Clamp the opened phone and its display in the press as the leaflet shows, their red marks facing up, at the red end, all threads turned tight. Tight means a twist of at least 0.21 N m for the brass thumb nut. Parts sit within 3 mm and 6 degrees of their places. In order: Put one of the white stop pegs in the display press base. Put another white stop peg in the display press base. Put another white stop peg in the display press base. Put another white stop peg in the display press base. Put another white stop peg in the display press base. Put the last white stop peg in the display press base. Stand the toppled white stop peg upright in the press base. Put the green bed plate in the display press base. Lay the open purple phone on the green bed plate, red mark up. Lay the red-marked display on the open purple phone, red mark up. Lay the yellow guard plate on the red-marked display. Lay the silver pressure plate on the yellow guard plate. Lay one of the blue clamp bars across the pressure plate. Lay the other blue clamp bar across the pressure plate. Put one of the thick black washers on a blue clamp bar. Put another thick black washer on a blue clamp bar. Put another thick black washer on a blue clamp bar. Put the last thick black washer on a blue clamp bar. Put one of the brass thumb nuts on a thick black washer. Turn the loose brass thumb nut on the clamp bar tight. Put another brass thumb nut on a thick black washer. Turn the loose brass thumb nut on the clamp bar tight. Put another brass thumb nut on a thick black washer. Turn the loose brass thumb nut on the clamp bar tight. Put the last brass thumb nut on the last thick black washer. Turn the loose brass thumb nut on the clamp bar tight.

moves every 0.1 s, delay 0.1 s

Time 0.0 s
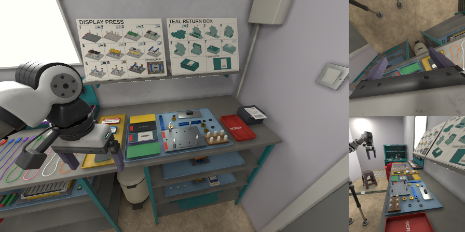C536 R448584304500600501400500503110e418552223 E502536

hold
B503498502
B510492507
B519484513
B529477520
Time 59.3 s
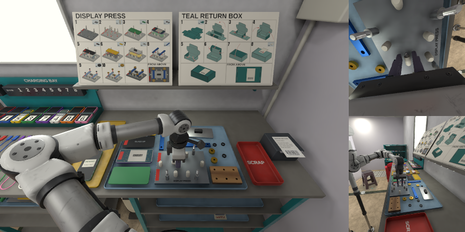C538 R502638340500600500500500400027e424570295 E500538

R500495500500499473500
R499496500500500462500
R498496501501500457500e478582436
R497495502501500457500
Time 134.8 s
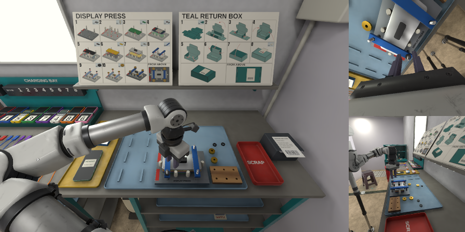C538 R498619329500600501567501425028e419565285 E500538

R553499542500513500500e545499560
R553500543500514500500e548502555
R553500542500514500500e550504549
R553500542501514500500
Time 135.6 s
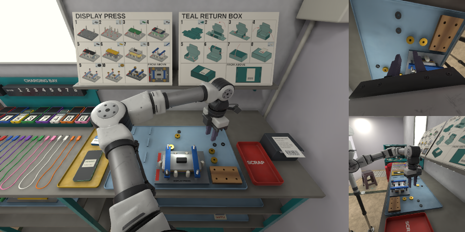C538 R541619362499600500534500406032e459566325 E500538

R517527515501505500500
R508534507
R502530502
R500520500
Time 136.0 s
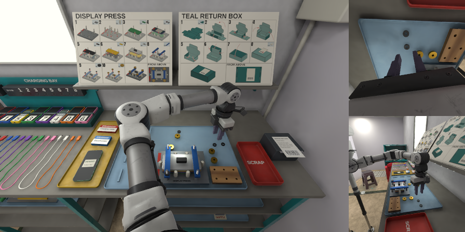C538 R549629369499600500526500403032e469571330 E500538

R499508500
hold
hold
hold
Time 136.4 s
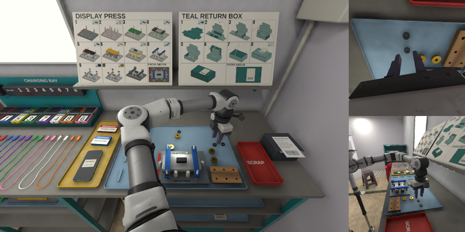C538 R549634369499600501526501403032e468573331 E500538

R500507500
R500513500
R500518500
R500518500
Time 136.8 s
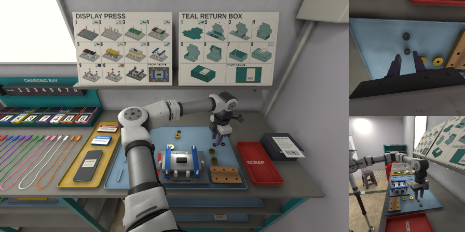C538 R549637369499600501526501403032e468575331 E500538

R500516499
R500512499500500500479
R500506500
hold
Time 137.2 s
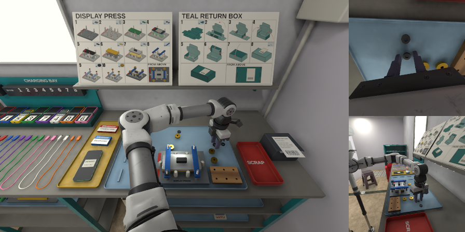C538 R549643369499600501526501403032e468578331 E500538

hold
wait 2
R500500500
R500493500
R500483500
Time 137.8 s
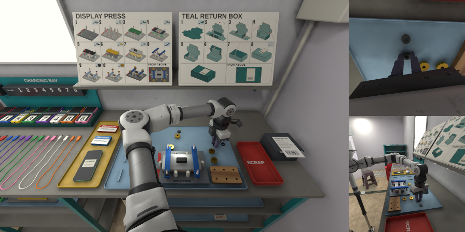C538 R549643369499600501526501403018e468578331 E500538

R500466500
R499454499
R495454494
R490463485
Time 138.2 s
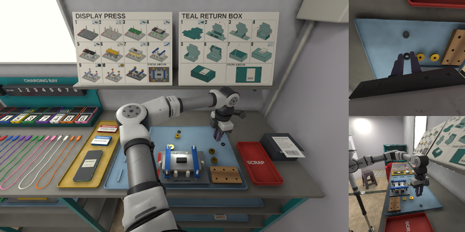C538 R549628369499600501526501403018e468572330 E500538

R481477470
R472490456
R465498446e455499476
R462500443
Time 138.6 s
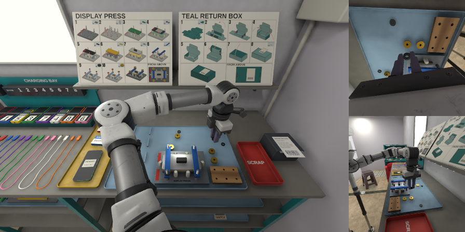C538 R540620355499600501526501404018e458565325 E500538

R463501442
R465501444
R469501452
R475501462
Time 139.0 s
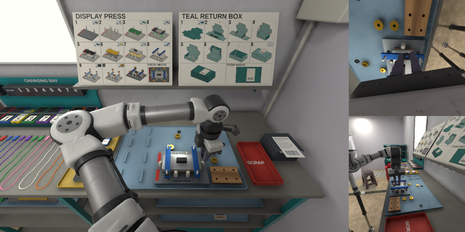C538 R526620332500600502526502403018e440565312 E500538

R485503476
R493506487
R498505495
R499502499
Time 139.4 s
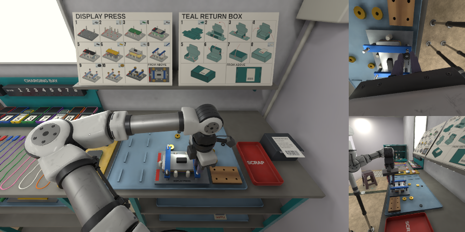C538 R520621323499600501526501404018e432566304 E500538

hold
hold
hold
R501502500
R502504500
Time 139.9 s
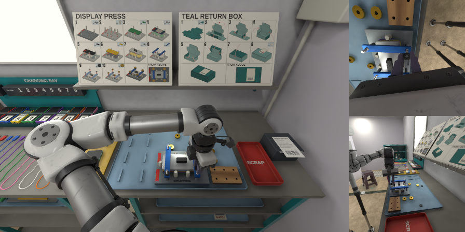C538 R520622323500600501526501403018e432566304 E500538

R502505500
R501505500
R501504500
R500503500
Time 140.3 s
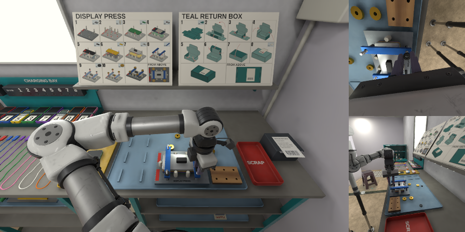C538 R520624323500600501526501403018e432567305 E500538

R500503500
R500503500
R500504500
R500505500
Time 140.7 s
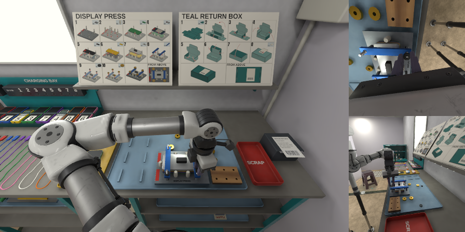C538 R521625323500600501526501403018e432567305 E500538

R500506500
R500506500
R500506500
R500506500
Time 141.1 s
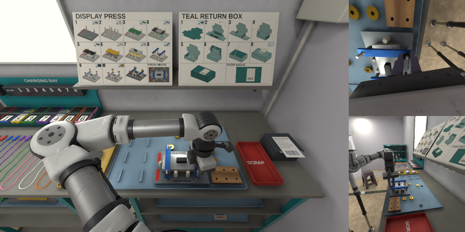C538 R521627323499600501526501403018e432568305 E500538

R500506500
R500505500
R500504500
hold
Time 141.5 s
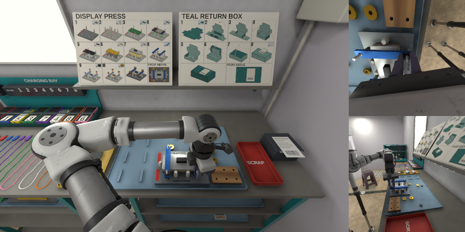C538 R521630323500600501526501403018e432569306 E500538

hold
R500501500
R500500500500500500510
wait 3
R500499500
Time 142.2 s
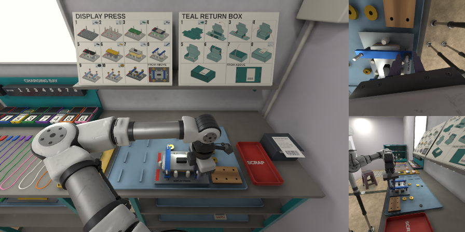C538 R521629323500600501526501403028e432569306 E500538

R500492500
R500483500
R502476502
R506475507
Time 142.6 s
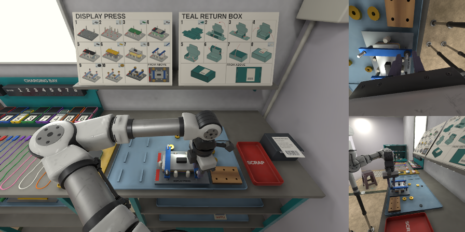C538 R521625323500600501526501403028e432568305 E500538

R516483519500497500500
R526494531500494500504e527496525
R536499543500493500500e538499533
R542500549500492500500
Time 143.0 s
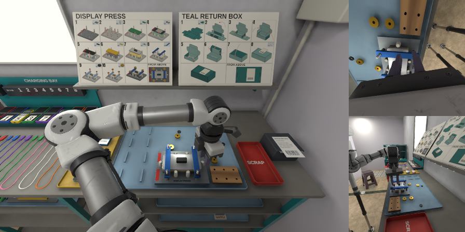C538 R528619332500600500531501405028e439564311 E500538

R544500552500492500500
R544500552500492500500
R543500552501492500500
R542502550501492500500
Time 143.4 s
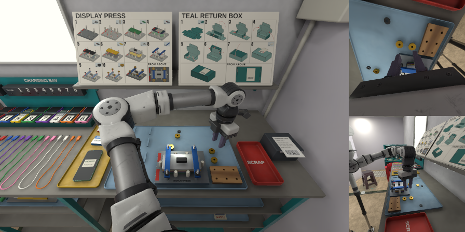C538 R546619354499600499542500409032e459563324 E500538

R535508542501493500500
R526516531501494499500
R515527518
R506534509
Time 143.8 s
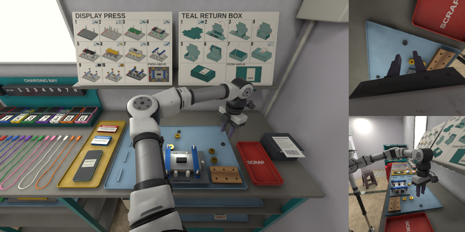C538 R559623369499600500550500414032e477565332 E500538

R502529503
R501520500
R500509499500500500500
hold
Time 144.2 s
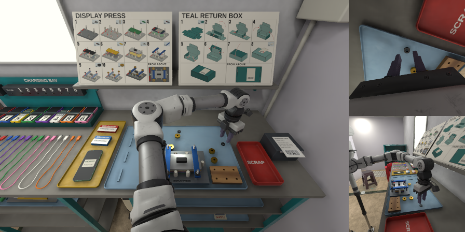C538 R560634370500600500550500414032e478571333 E500538

hold
hold
R500506500
R500513500
R500519500
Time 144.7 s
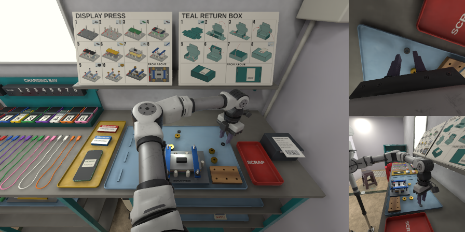C538 R560635370500600500550500414032e478572333 E500538

R500519501
R500516500
R500511500500500500479
R500505500
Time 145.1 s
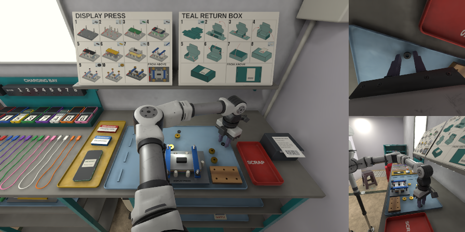C538 R560643370499600500550500414032e478575334 E500538

hold
R500501500
hold
hold
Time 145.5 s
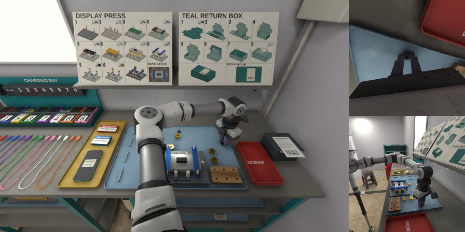C538 R560643371499600500550500414018e479576334 E500538

R500500500
R500493500
R500483500
R500466500
R499453500
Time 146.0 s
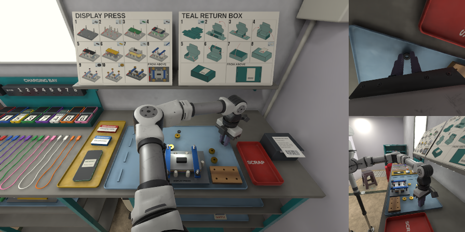C538 R560640370499600500550500414018e478574334 E500538

R491453498
R481462495
R463478491
R448491487e451497482
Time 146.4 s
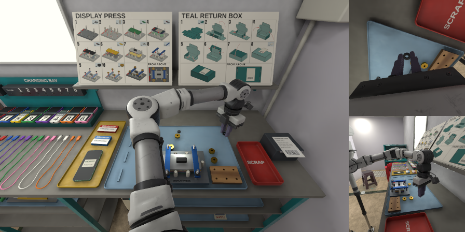C538 R556622370500600500551500414018e475565331 E500538

R437499484e443502476
R433500483
R432501483
R432500483
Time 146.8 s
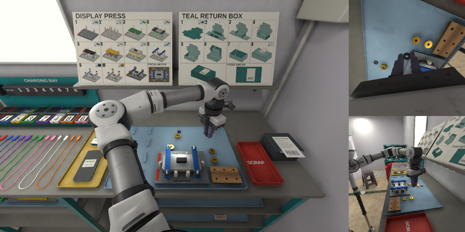C538 R532620363500600500551500414018e453565321 E500538

R433500483
R436500484
R445501486
R456501489
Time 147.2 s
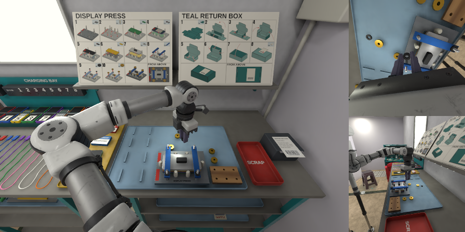C538 R505620356500600500551500414018e432565304 E500538

R473503493
R486505497
R495505499
hold
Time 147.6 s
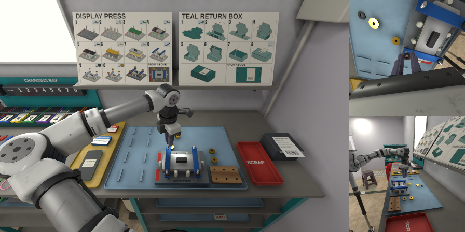C538 R492621353500600500551500414018e424567294 E500538

R500500500
hold
R500500500
R499502500501500500500
R499504499
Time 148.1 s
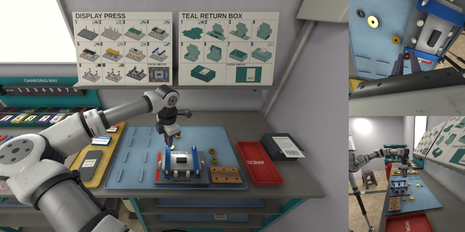C538 R491622353499600500551500414018e424567294 E500538

R499504499
R500503500
R500503500
R500503500
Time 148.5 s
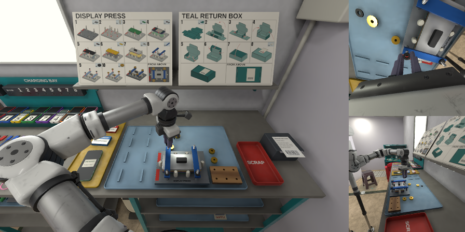C538 R491623353499600501551501414018e423568293 E500538

R500503500
R500503500
R500504500
R500505500
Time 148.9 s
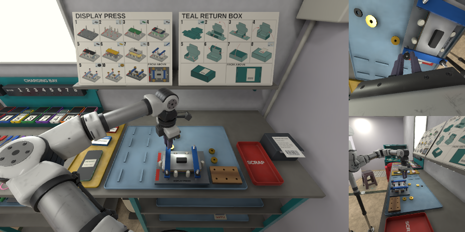C538 R491624353499600501551501414018e423568293 E500538

R500506500
R500506500
R500506500
R500506500
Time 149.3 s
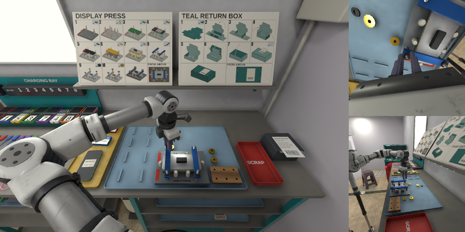C538 R491627353499600501551501414018e423569293 E500538

R500506500
R500506500
R500504500
hold
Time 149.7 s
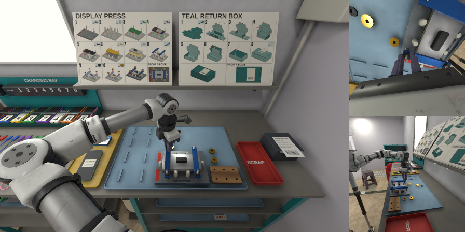C538 R491629353499600501551501414018e423571293 E500538

hold
R500500500500500500510
R500499500
R500492500
R500484500
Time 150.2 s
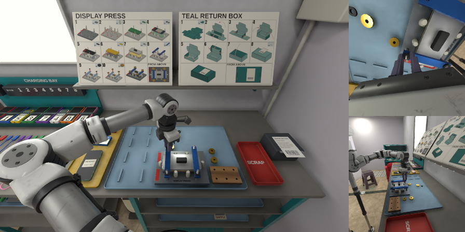C538 R491629353499600501551501414023e423571293 E500538

R501477502
R503476506501498500500
R508483513504488497500
R513492521507476495504e504502507
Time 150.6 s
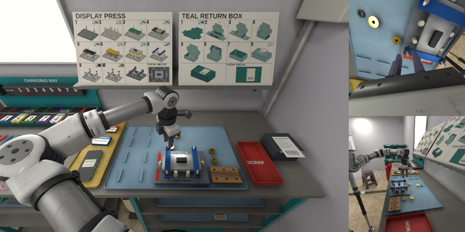C538 R491621354500600501551501414028e424567294 E500538

R519498532509466492500e507504512
R523500539511461491500
R522503542512461491500
R518507542511465492500
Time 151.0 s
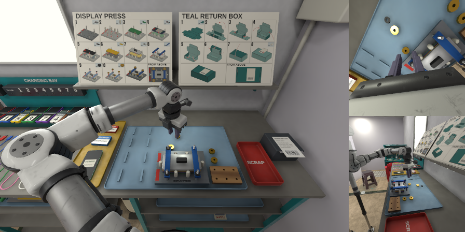C538 R498619366506599515583503444028e427567298 E500538

R512516541507478495500
R506523539
R502526536
R500525532
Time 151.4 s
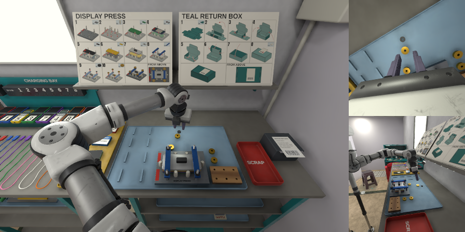C538 R504625382506596527597501475032e433569307 E500538

R500519523
R500512515
R500506507
R499502502
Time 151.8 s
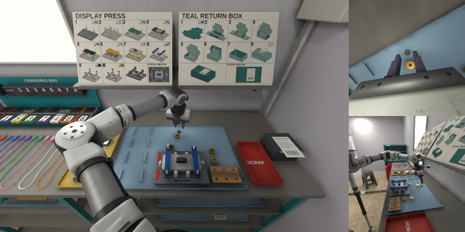C538 R504633393506596527597501475032e438574312 E500538

hold
hold
R500506500
R501513500
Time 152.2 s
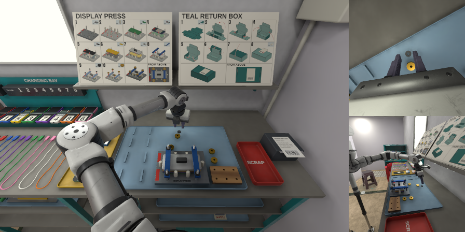C538 R504633393506596527597501475032e438574312 E500538

R501518500
R501518501500500499500
R500516500
R500511500500500500479
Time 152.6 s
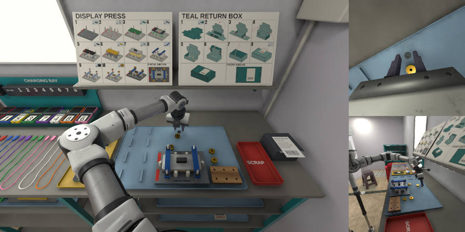C538 R504640393506596527597501475032e438577313 E500538

R500506500
hold
hold
hold
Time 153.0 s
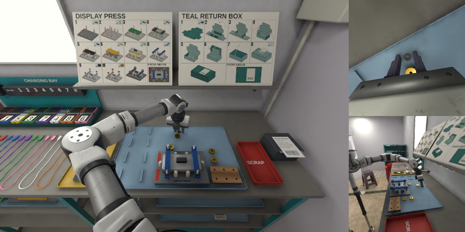C538 R504643393506596527597501474032e438579313 E500538

hold
R500499500
R500494500
R500487499
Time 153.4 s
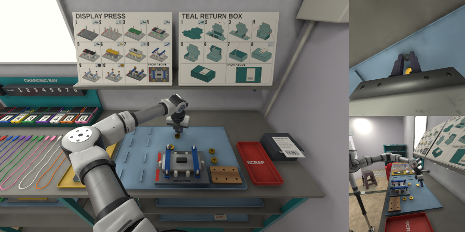C538 R504643393506596527597501474018e438579313 E500538

R500481492500500500504
R500476483
R499469472
R500462464500501500500
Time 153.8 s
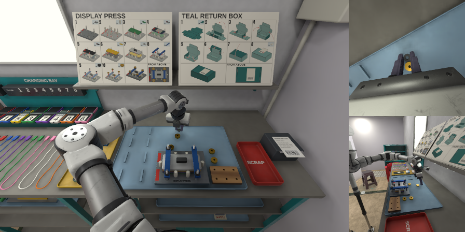C538 R504635390506596527597501475018e436575311 E500538

R504463460500505500500
R510470459499512500500e488489483
R519483459499525500500
R525493459499536500500
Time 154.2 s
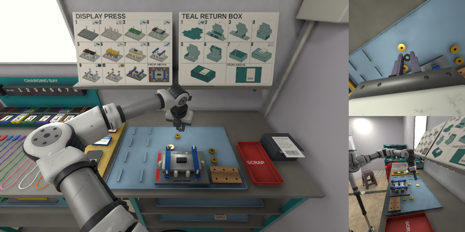C538 R506621375509596527594501467018e430567303 E500538

R527499461499540500500
R525500465499537500500
R519501473500529500500
R513501482500520500500
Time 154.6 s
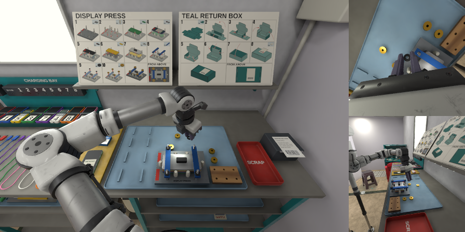C538 R516619359520596519566501425018e428571301 E500538

R507503490499510500500
R504505495
hold
R500502499500500500500
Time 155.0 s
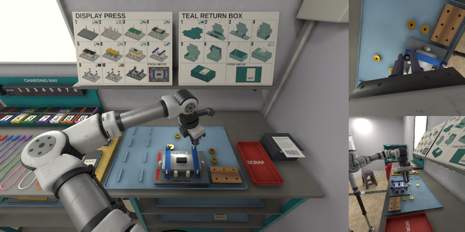C538 R520620353523596514551501414018e428573302 E500538

R500500500
hold
R500500501
R501502501
R502504501
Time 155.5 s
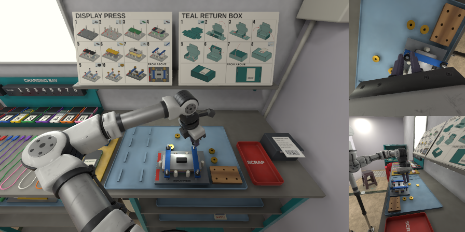C538 R520620353523596514550501414018e428573302 E500538

R502505501
R501504501
R500503500
R500503500
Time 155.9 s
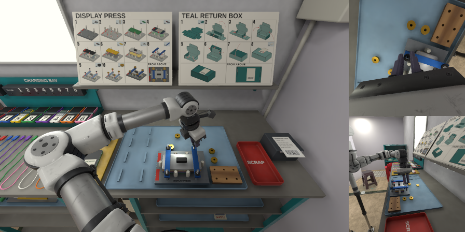C538 R521622354523596514551501414018e429573302 E500538

R500503500
R500503500
R500504500
R500506500
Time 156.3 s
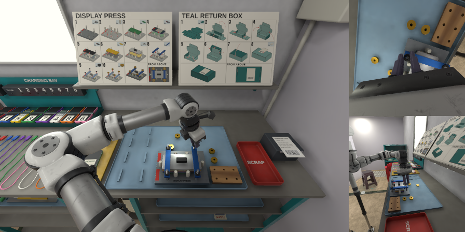C538 R521623354523596514550501414018e429574302 E500538

R500506500
R500506500
R500506500
R500506500
